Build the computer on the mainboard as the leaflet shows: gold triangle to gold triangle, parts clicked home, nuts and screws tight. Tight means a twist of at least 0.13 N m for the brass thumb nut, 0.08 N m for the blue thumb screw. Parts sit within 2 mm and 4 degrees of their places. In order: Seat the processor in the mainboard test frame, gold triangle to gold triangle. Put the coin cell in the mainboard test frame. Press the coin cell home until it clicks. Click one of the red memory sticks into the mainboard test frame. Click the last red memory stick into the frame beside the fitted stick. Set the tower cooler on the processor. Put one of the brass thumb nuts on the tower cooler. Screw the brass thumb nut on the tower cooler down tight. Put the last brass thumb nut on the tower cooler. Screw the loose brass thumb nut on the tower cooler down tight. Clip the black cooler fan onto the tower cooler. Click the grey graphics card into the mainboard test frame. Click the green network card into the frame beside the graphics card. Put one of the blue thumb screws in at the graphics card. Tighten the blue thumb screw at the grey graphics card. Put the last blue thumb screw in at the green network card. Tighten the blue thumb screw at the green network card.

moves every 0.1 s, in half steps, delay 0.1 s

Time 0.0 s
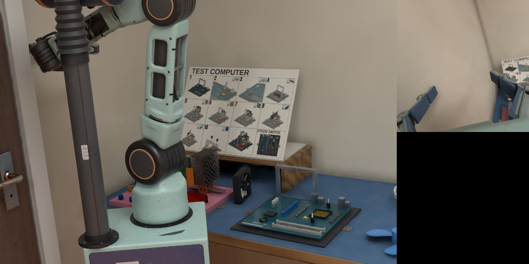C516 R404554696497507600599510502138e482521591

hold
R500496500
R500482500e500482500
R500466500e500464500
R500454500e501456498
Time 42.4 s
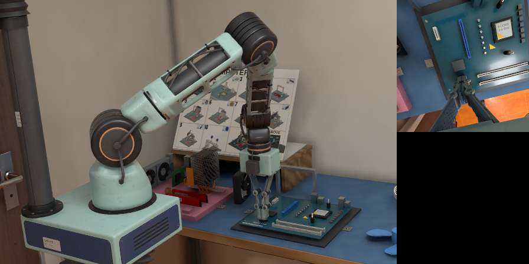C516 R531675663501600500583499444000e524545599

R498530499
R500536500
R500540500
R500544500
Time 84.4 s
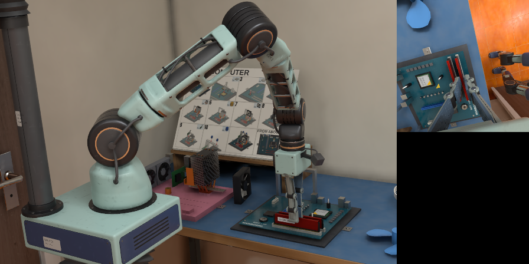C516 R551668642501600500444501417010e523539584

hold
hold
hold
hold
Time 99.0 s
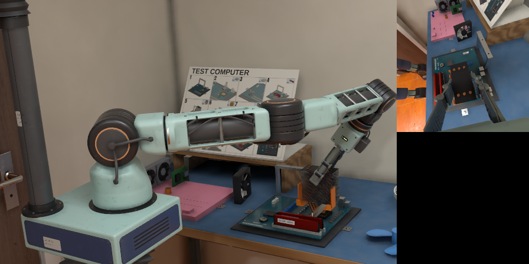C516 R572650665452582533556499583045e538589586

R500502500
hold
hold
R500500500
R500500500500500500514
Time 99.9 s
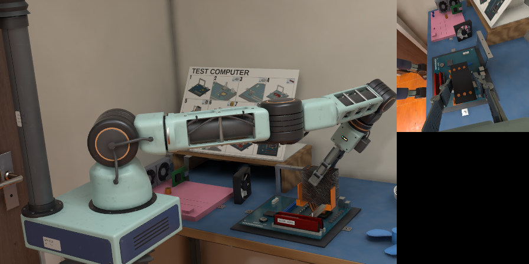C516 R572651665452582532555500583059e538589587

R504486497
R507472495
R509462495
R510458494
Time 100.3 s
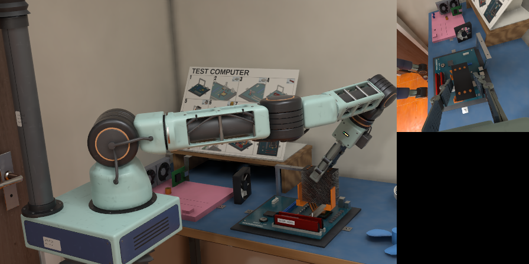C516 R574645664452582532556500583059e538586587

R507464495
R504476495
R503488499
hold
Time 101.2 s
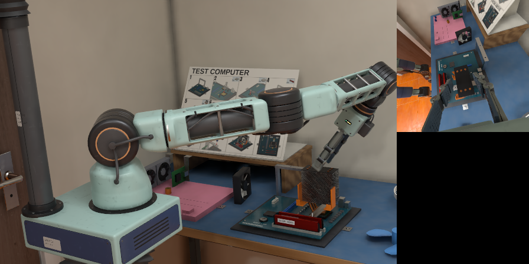C516 R572639664454583532554498584059e538582585

R418490549501480480500
R410496552499480479500
R407500554500482482500
R407506554499484484500
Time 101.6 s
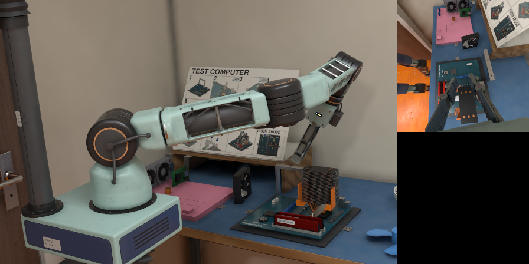C516 R555637675462589525542492591034e537575581

R408508555499484484500
R408512555500484487500
R408514555499484488500
R409516553497486487500e491490549
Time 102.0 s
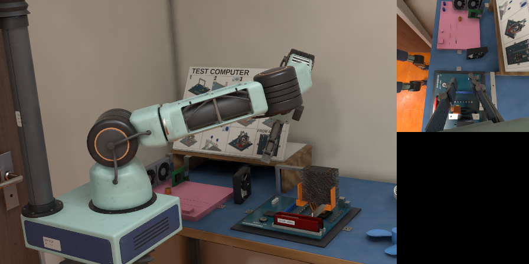C516 R534639687470593520529489595034e536571589

R409516553497486487500
R408516555499486488500
R411518554499486488500
R409522553496486489500
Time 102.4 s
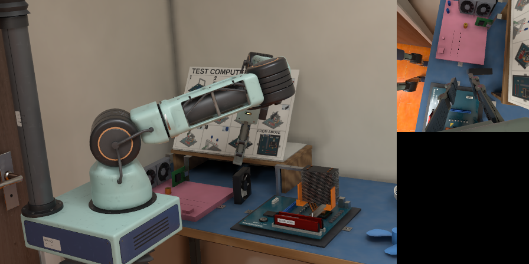C516 R514643699478596516517488598034e532568603

R412524553496486489500
R409526553496484489500
R409526553497484487500e459504584
R412528553495484487500e451508587
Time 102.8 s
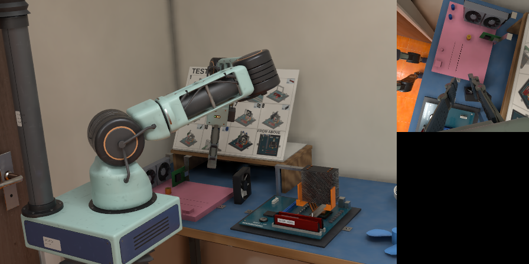C516 R494649711485598510505491599034e524567622

R412532553495482487500e443514590
R415538552494480486500
R415540550494480486500
R424544545495482488500
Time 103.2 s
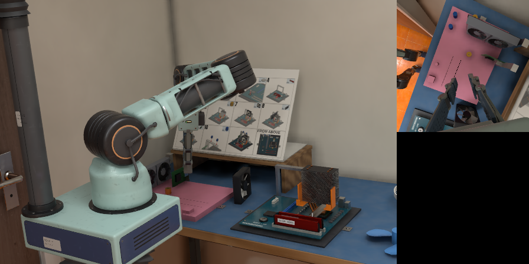C516 R475656722494600503490496599034e509571642

R438544536495486491500
R456538525498492495500
R475528515
R490514506
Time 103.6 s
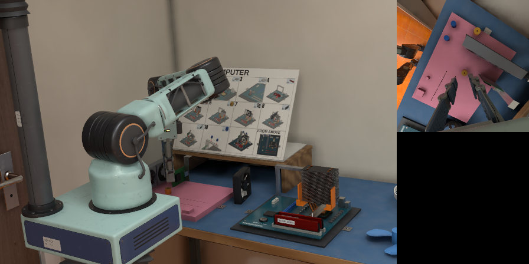C516 R462665729500600499481501598034e498576652

hold
R500500500500498500500
hold
R500500500500500500500
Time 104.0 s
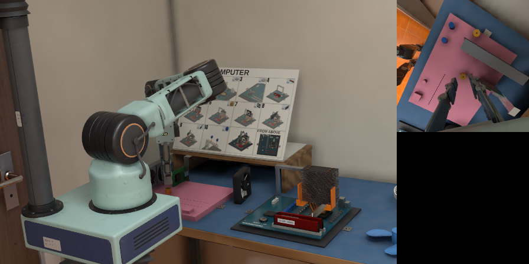C516 R462666730500600500480500598034e497577652

hold
hold
R500516500
R499532502
R499534502
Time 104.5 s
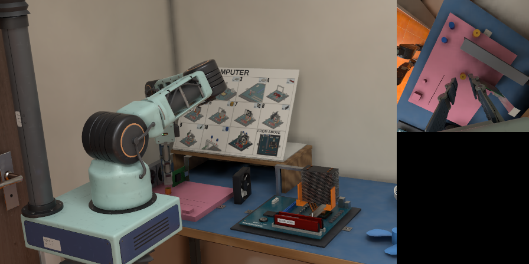C516 R462669730500600500481500598034e497578653

R500524500
R500514500
hold
R500500500
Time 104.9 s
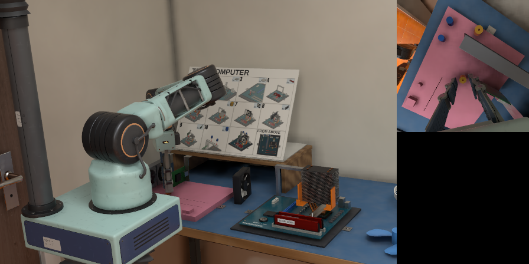C516 R462673730500600500481500598034e497580653

R500500500500500500480
R500500500
hold
hold
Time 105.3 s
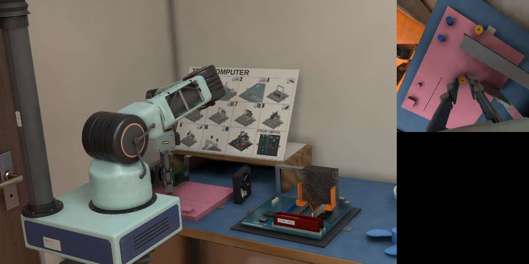C516 R462673730500600500481500598019e497580653

hold
hold
R500500500500500500494
hold
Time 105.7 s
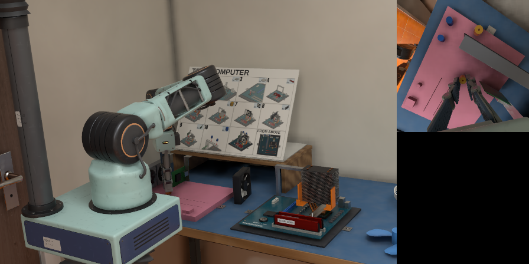C516 R462673730500600500481500598018e497580653

hold
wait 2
R504482497
R511464492500498500500
R531448477500490500500
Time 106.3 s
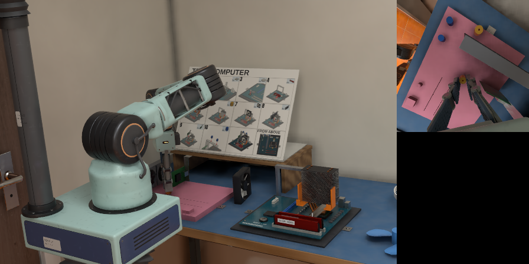C516 R462671730500600500480500598018e498578652

R552442461500484500500
R568442448500482500500e562466441
R574446445500484500500
R576450444497486501500
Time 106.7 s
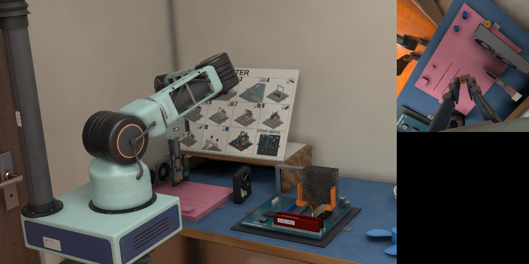C516 R474659721500600501469499595018e511570640

R576452441497486501500
R576454441498486499500
R577454442498488499500
R577454442497488501500
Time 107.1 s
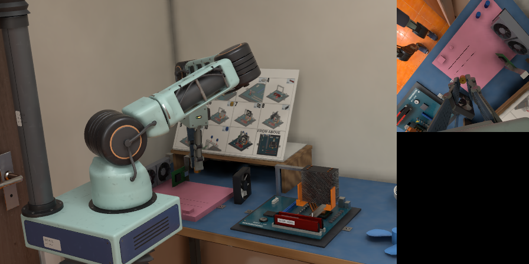C516 R491648708500600501459499591018e521562624

R578456440497488501500e533482427
R581458439498488499500e530486426
R581460439498488499500e524486427
R581464439498488499500
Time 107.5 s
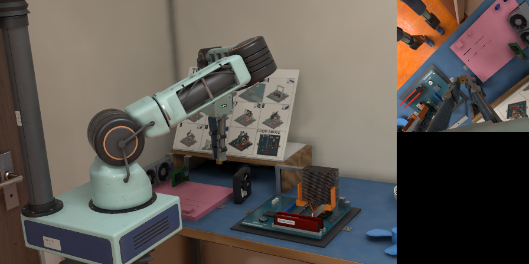C516 R509638695500600500451500587018e528558607

R581468439500490500500
R584474439500488500500
R584480439498488499500
R584488437498488499500
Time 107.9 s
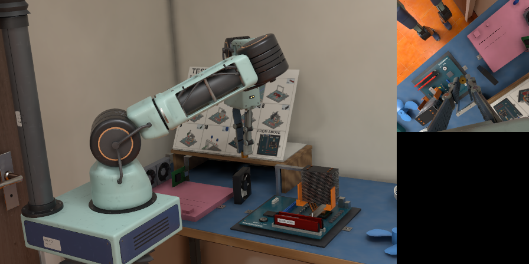C516 R527632681500600501443499582018e531556592

R584498437498486499500e512514439
R584512439498484499500
R583528440498484499500
R576548444500486500500
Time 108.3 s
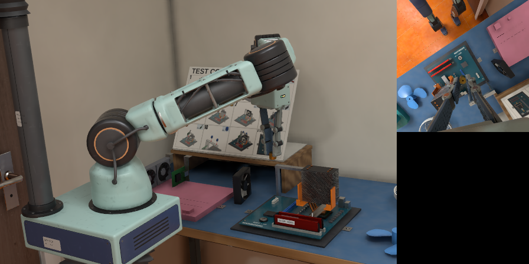C516 R545632667500600500434500576018e534560579

R568564448500486500500
R557578457499488497500
R545588467499490497500
R532588476501492498500e511552483
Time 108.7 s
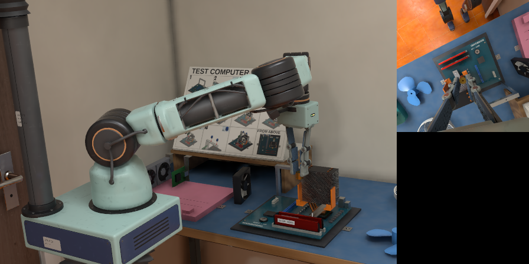C516 R559647657500600500427500569018e536569573

R524578483e509550487
R514560489
R507540495
R504518497
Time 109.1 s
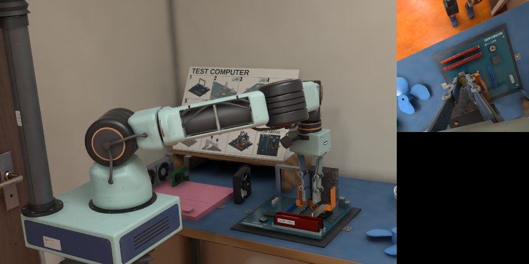C516 R564663653500600500425500567018e537577571

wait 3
R500500500
hold
hold
R497504501499500502500
R496508503
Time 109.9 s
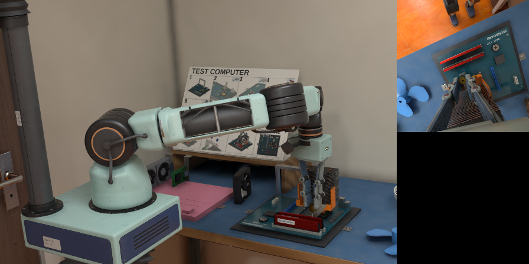C516 R564664653500600500426500567018e537578572

R496512503
R499510502
R500508500
R500508500
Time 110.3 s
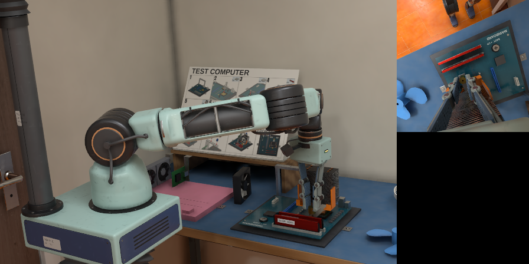C516 R564667654499600500426500567018e538579572

R500508500
R500506500
R500504500
hold
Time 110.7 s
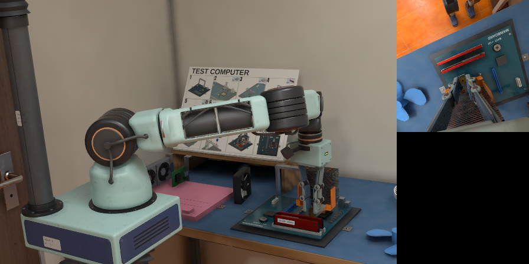C516 R564668654499600500426500567018e538579572

hold
R500502500500512500500
R500502500500526500500
R500500500500530500500
R500500500500530500500
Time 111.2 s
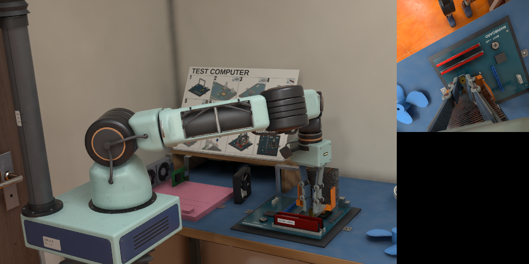C516 R564668654499600500434500575018e538579572

R500500500500532500500
R500500500500528500510
R500500500500518500506
R500498500
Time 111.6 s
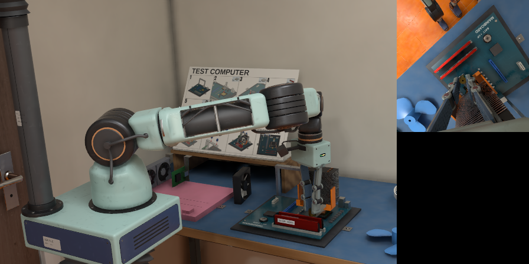C516 R564668654499600500452500588021e537578573

R500490500e500500500
R500484500e499496497
R498488499502500496500e499498488
R498494499504500495500e499500484
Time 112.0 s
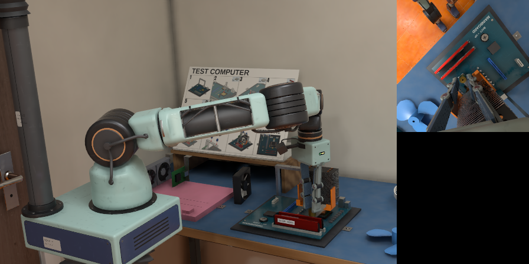C516 R564666654500600500453500588024e537577572

Re499500488
R501500498
hold
R500502500500500500475
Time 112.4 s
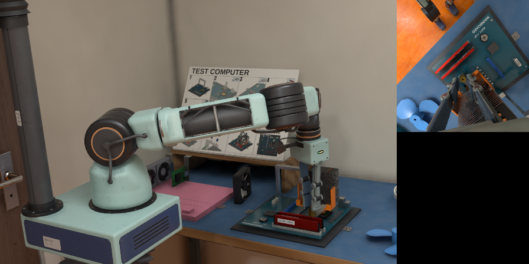C516 R563665653501600502453499588024e537577570

hold
R500500500
hold
hold
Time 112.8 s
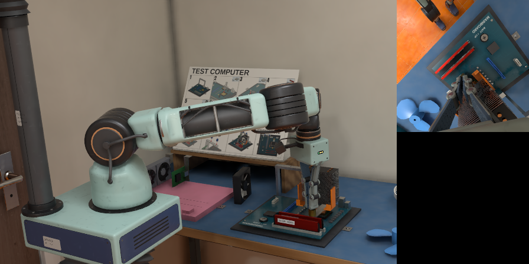C516 R563666653501600502453499588000e537577570

hold
R500500500500496500500
R502500501500484500500
R502500501500468500500
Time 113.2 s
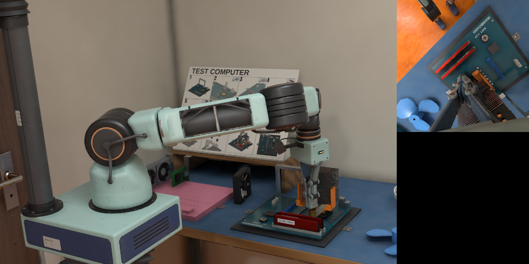C516 R563666653501600502448499586000e537577570

R500502500501450498500
R498502499499438497500
R500506500498444499500
R500512500500458500500
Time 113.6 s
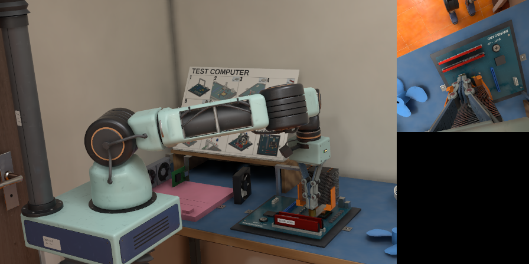C516 R563666653502600502419500558000e537578570

R500510500500478500500
hold
hold
R500504500500500500500
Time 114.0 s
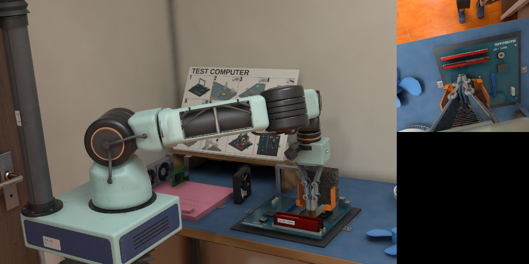C516 R563667653501600502413500549000e537578570

hold
R500504500500504500500
R500506500500516500500
R500508500500536500500e500504500
R500508500501566503500e500504500
R500508500501594503500
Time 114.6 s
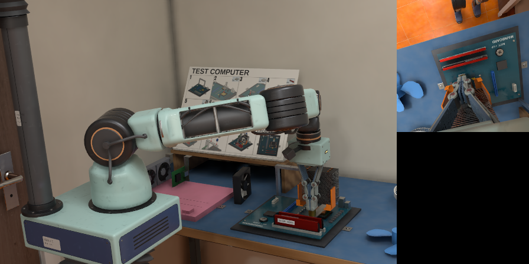C516 R563667653502600502424500565000e537578570

R500508500501606503500e499494502
R500508500501608503500e499498497
R501508498503608504500e499496497
R500508500504608502500e499494497
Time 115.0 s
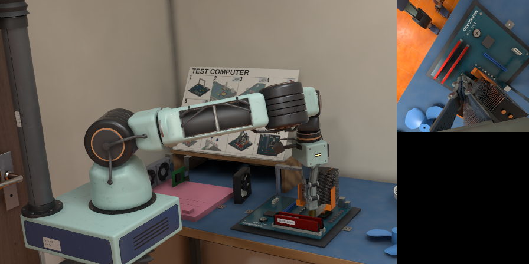C516 R564667653501600502491498600000e537577571

R500508500501606503500
R500508500501608503500
R498508499501608503500
R498508499501608503500e498490504
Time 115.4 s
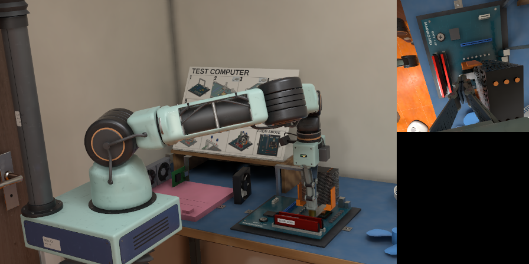C516 R564667653502600502565498576000e537573572

R498508499501608503500e499496502
R498508499501608503500e499494502
R498508499501606503500e498490504
R498508499501608503500
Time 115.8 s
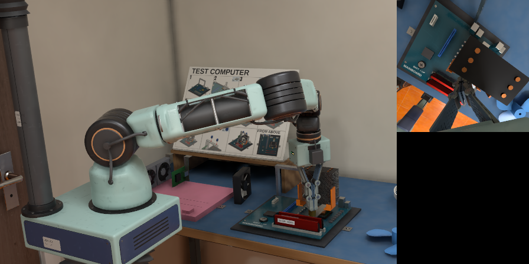C516 R564667653501600502600498507000e536571573

R498508499501608503500
R498508499501608503500
R498506499501608503500e497488505
R498506499501608503500
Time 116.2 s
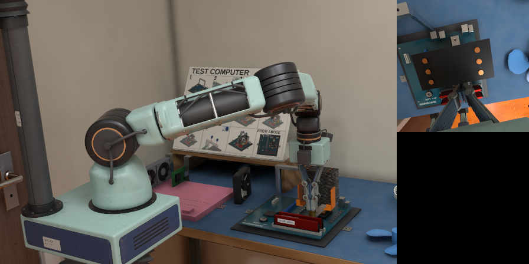C516 R564667653501600502574500433000e536567574

R498506499501606503500
R498508499501608503500
R498508499501608503500e496486507
R498508499501608503500e496488507
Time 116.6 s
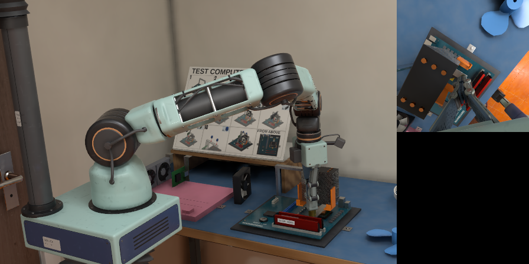C516 R564667653501600502504502400000e535563576

R498508499501608503500e495484511
R498506499501602503500
R498504499501580503500
R498500499501550503500
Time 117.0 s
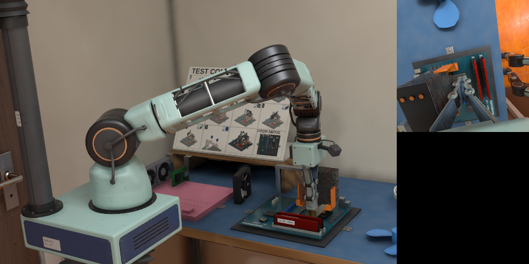C516 R564667653501600502435503424000e533559578

R498496499500512500500
R500492500498474499500
R500492500499436497500
R502498501499408497500e508522484
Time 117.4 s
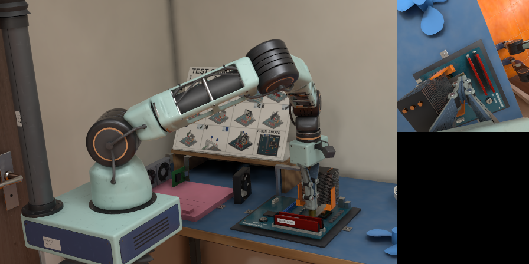C516 R563666653501600502437502422000e533559578

R500500500499398497500
R500500500499396497500
R500500500499396497500
R501500498497394496500e507526490
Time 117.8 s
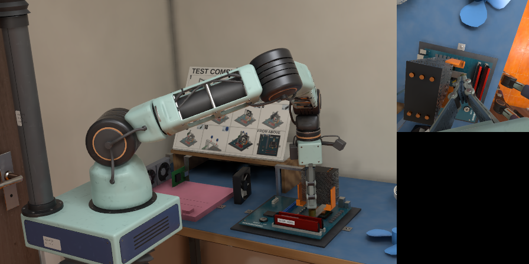C516 R563666653502600502508502400000e535563575

R500502500497394496500
R500502500498394499500
R500500500498396499500
R500500500499396497500e504516493
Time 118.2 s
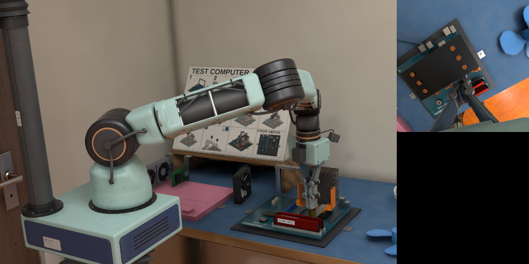C516 R563666653501600502577500437000e536568573

R500500500499394497500
R500500500499394497500e504520493
R502500501499396497500
R500502500499396497500
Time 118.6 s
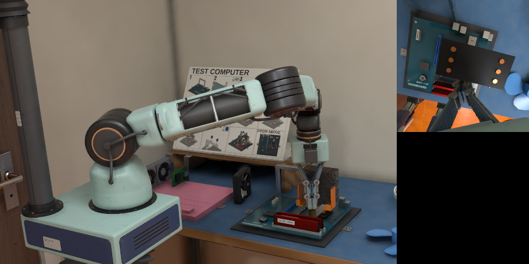C516 R563666653501600502599498511000e536572572

R500500500499396497500e503514495
R500500500497394496500
R500500500497394496500e503518495
R499500502498394499500
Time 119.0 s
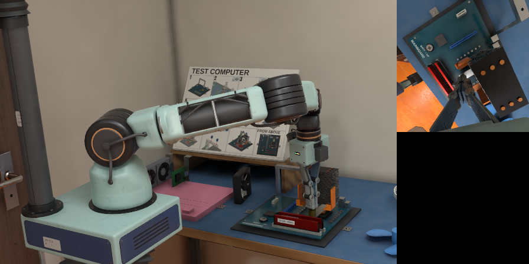C516 R564666653502600502561497579000e537575571

R501500498498394499500
R500500500499396497500
R500500500499396497500e502514496
R500500500499394497500
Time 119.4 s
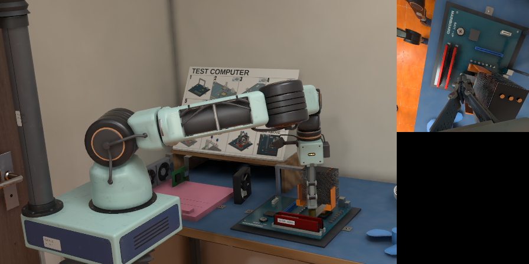C516 R563666653501600502486498599000e537577570

R500500500499396497500
R499502502499400497500
R500508500499424497500e502514501
R500512500498450499500e502516501
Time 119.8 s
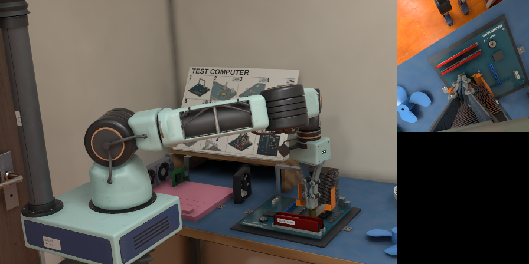C516 R563666653501600503422499563000e537579569

R500508500498476499500
hold
R500504500500500500500
hold
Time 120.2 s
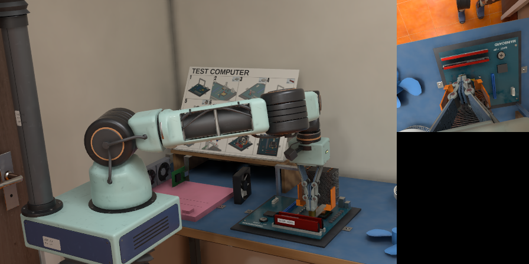C516 R563667653501600502413500550000e538580570

R500504500500504500500
R500506500500516500500
R500506500502536501500
R500508500502566501500
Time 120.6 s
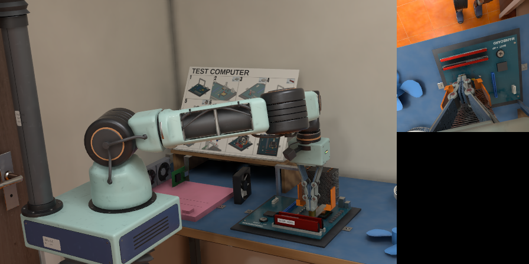C516 R563667653502600502420500560000e537579570

R502508501501592503500e499496502
R502508501501604503500e500498504
R500508500501608503500e499496502
R500508500503608504500e500498500
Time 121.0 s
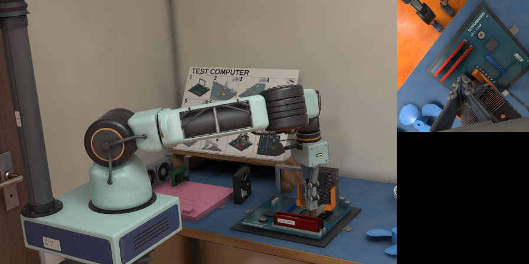C516 R563667653502600502481499598000e537578570

R501508498503608504500e500496500
R501508498501608503500e499492502
R501508498501608503500e499492502
R501508498501608503500e498488504
